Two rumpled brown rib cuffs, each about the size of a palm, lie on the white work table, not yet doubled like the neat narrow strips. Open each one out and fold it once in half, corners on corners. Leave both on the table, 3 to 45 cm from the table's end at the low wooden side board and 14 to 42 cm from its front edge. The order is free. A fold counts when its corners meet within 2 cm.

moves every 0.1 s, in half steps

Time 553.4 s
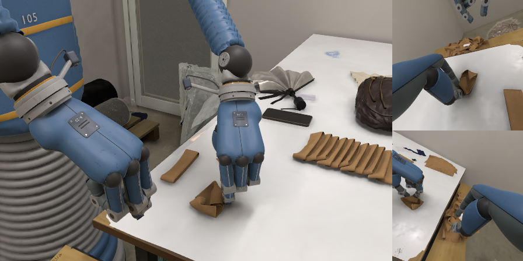C528 R473616399507599512587500451014t526547698i529602700m511570620r482565606e373465426 L525647450500600501493499600000t527441695i530406697m511428602r482431591e486527569

Lt500498500
Li500502500m500500499
Lt500498500
Li500503500
Lt500498500
L496494504t500498500i500503500
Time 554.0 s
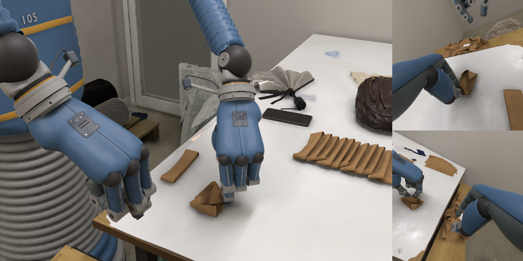C528 R473616399507599512587500451014t526547698i529602700m511570620r482565606e373465426 L525647450500600500493500600000t527438695i530409697m511428601r482431590e486527569

L493474502500492500500t500497500i500503499
L487448499499484499500i501504499
L483414495499472499500t500497500
L476394494500464500500
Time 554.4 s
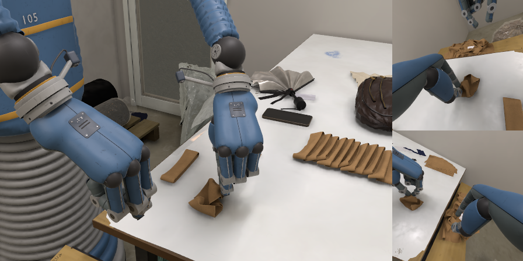C528 R473617399507599512587500451014t526547698i529602700m511570620r482565606e372465426 L523640449500600499482501598000t527437695i531411697m511428601r482431590e486517568

L470398491501458499500i500503500
L467414489503456500500t500497499
L463440487503454500500t500496499i500504499
L464460486503454500500i501505499
